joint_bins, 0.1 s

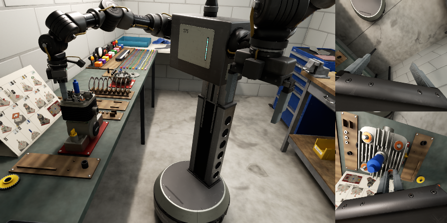R joints 104 -1 -130 38 -76 41 145, 686 -179 1063, 0 0 -100, 28 96 0, 12. L joints -20 135 20 103 -72 39 126, 439 486 1226, 0 0 -100, 0 100 0, 110. Torso joints 795. Base. Camera 866 689 1442, -57 -66 -49, -77 63 5

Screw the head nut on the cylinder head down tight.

128 128 128 128 128 128 128 62 128 128 128 128 128 128 128 255 128 128 128 128
